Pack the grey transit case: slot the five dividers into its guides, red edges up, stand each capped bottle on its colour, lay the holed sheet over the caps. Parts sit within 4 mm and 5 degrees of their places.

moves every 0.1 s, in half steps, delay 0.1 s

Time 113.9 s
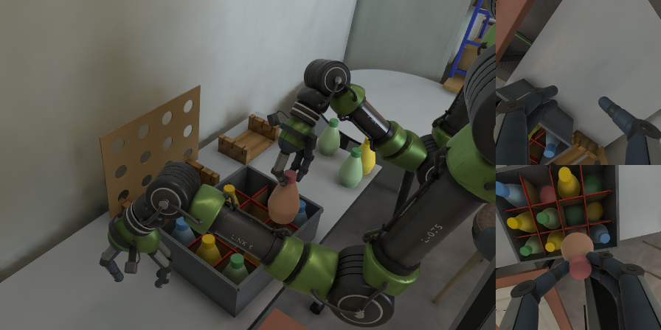C538 R537654444500600500569500572020t500481645i512519646m488518646e621645456 L463674387500600500400500497060t500539646i512462647m488462646e560643364

hold
hold
hold
R504498502
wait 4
R497522495504500495500
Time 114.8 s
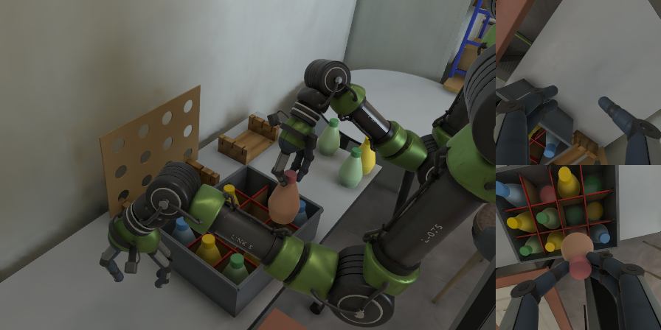C538 R537654444500600500569500572020t500481645i512519646m488518646e622645456 L463674387500600500400500497060t500539646i512462647m488462646e560643364

R493548493508500490500
R493574493
R497590495
R500602497
R502608499
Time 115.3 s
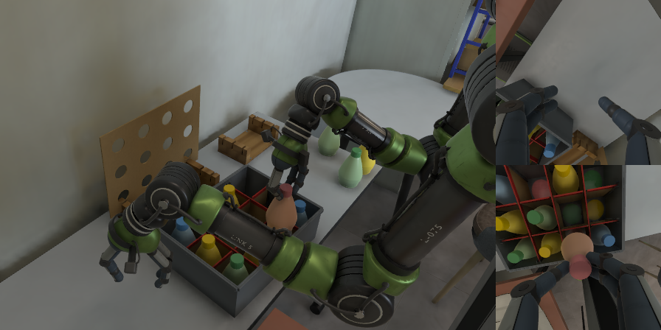C538 R536665443505600503569494572020t500481645i512519646m488518646e623645455 L463674387500600500400500497060t500539646i512462647m488462646e560643364

R503604500501500502500
R503596500
R503578500
R503560500
R503540500
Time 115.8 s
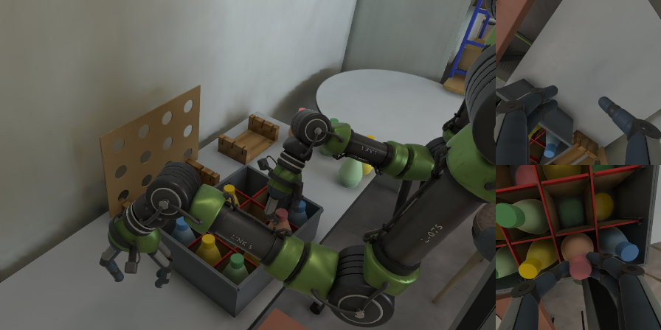C538 R536684443505600504569494572020t500481645i512519646m488518646e629646455 L463674387500600500400500497060t500539646i512462647m488462646e560643364

R503526500t500508498i500492498m500492498
R503516500t500503499i500497499m500497499
R502508499t500499500i500501500m500501500
Rt500498500i500502500m500502500
Rt500497500i500503500m500503500
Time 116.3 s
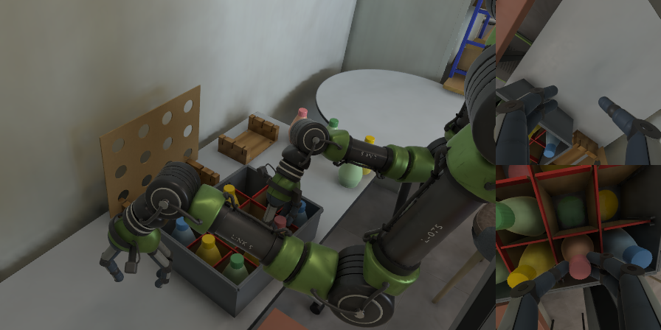C538 R536689443504600504569494572023t500479645i512521646m488520647e631646455 L463674387500600500400500497060t500539646i512462647m488462646e560643364

R503500500t500496500i500504500m500504500
Rt500491500i500509500m500510500
Ri500507500m500508500
hold
R503496500
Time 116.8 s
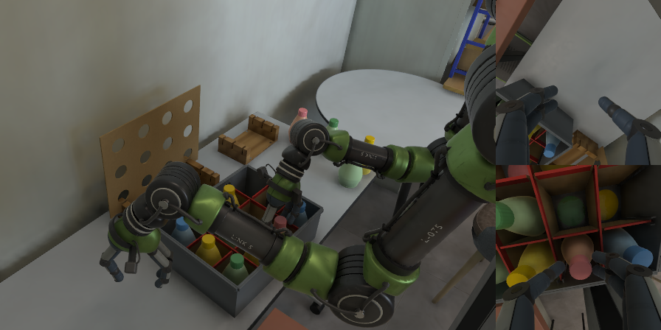C538 R536689443504600504569494572041t500471645i512529646m488529647e631646455 L463674387500600500400500497060t500539646i512462647m488462646e560643364

R502478499
R505458504500502500500
R522440524500508500500
R544436555500518500500
R572450589498530501500
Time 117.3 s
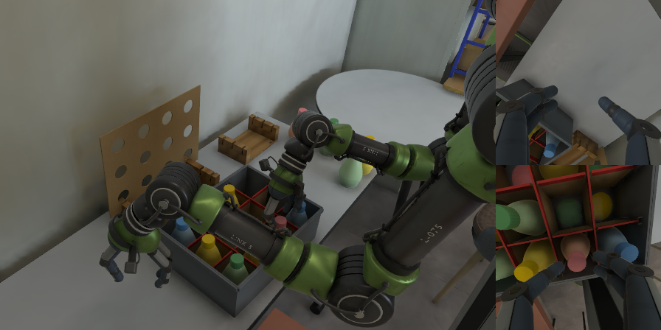C538 R537683445504600504571494571043t500469645i512530646m488530647e631646455 L463674387500600500400500497060t500539646i512462647m488462646e560643364

R595470617500540503500
R609488634500544503500
R616496641501548502500
R617498642501548502500
R617500642501548502500
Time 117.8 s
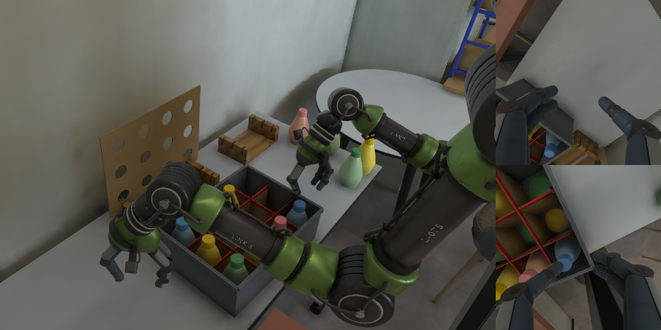C538 R556678469503600501587497549043t500469645i512530646m488530647e647645452 L463674387500600500400500497060t500539646i512462647m488462646e560643364

R616500644501548502500
R616500644501550502500
R616500644501550502500
R617500642501548502500
R614500637503546500500
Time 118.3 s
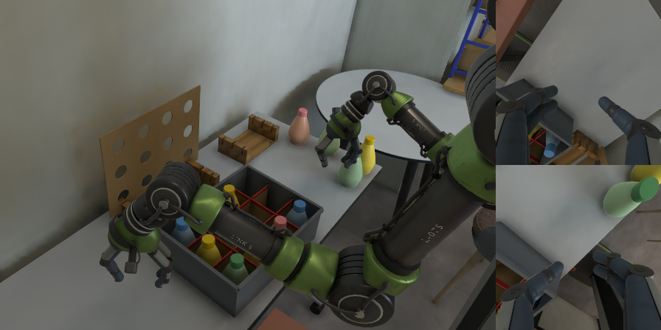C538 R578678497501600499598499518043t500469645i512530646m488530647e651643438 L463674387500600500400500497060t500539646i512462647m488462646e560643364

R605500629503542500500
R592502609503536500500
R574504592503530500500
R556508566500522500500
R537508545502516499500
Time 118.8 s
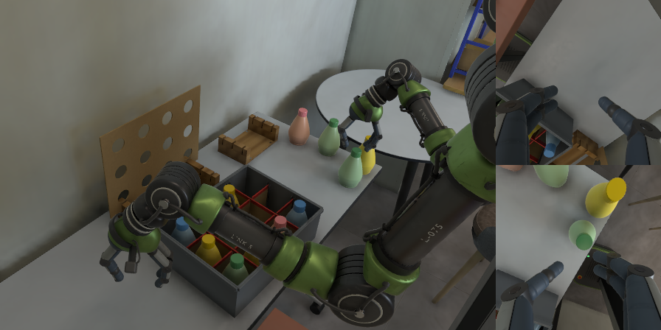C538 R596679519500600500600500492043t500469645i512530646m488530647e640644438 L463674387500600500400500497060t500539646i512462647m488462646e560643364

R522506524
hold
hold
hold
hold
R502520499
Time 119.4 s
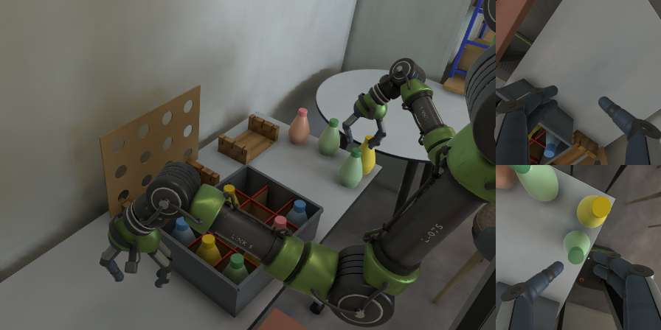C538 R599680524500600500599500487043t500469645i512530646m488530647e638645440 L463674387500600500400500497060t500539646i512462647m488462646e560643364

R502538499
R502552499
R502552499t500503500i500496500m500495500
R502542499t500511500i500488500m500488500
R502530499m500488500
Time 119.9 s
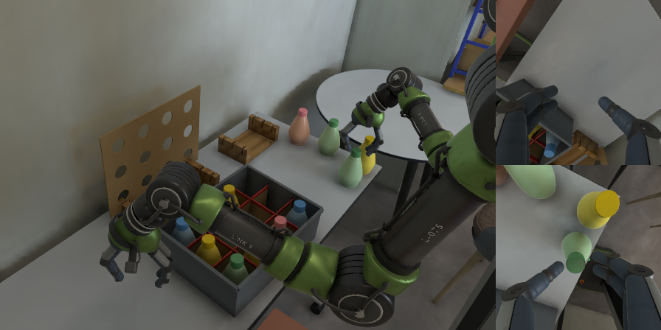C538 R599687524500600500599500487039t500471645i512528646m488527647e638645439 L463674387500600500400500497060t500539646i512462647m488462646e560643364

Rt500505500i500497500m500499499
Rt500503499i500497499m500496499
Rt500508498i500494498m500493498
R502498499t500512496i500490497m500489497
R502480499
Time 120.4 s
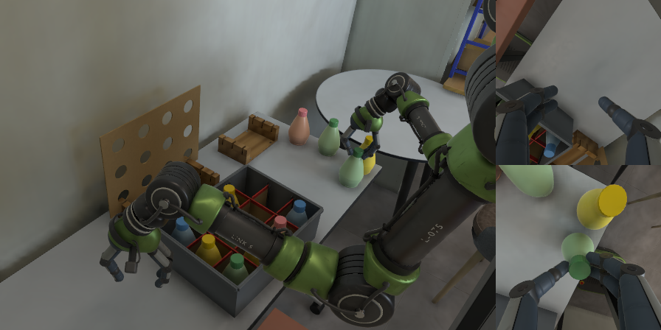C538 R599690524500600500599500487022t500480645i512519646m488519646e638644438 L463674387500600500400500497060t500539646i512462647m488462646e560643364

R502454499t500511496m500490497
R498416497
R493386493498498501500i500491497
R479368481498492501500
R464366467500488500500
